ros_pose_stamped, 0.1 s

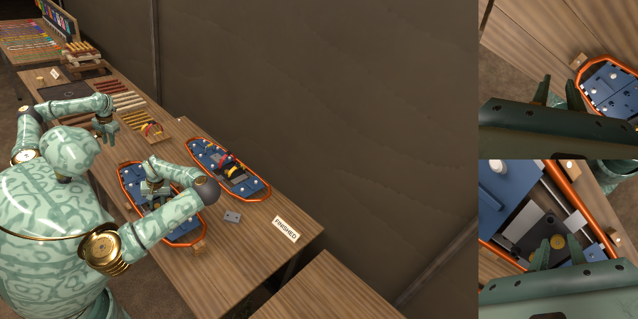R 414 -30 877, 0 0 -100, -80 60 0, 33. L 452 370 953, 0 1 -100, 34 -94 -1, 29. Base. Camera -77 -744 1829, 64 45 -62, 65 -75 12
right_pose: {position: {x: 0.4137, y: -0.0299, z: 0.8773}, orientation: {x: 0.449, y: -0.893, z: -0.001, w: 0.000}}
right_gripper: {position: 0.0332}
left_pose: {position: {x: 0.4525, y: 0.3700, z: 0.9526}, orientation: {x: -0.985, y: -0.171, z: 0.001, w: 0.004}}
left_gripper: {position: 0.0293}
base: {forward: 0.0000, left: 0.0000, turn_left: 0.000}

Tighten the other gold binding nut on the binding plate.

right_pose: {position: {x: 0.4137, y: -0.0305, z: 0.8775}, orientation: {x: 0.448, y: -0.894, z: -0.001, w: 0.000}}
left_pose: {position: {x: 0.4526, y: 0.3699, z: 0.9527}, orientation: {x: -0.985, y: -0.171, z: 0.001, w: 0.004}}
base: {forward: 0.0000, left: 0.0001, turn_left: 0.000}
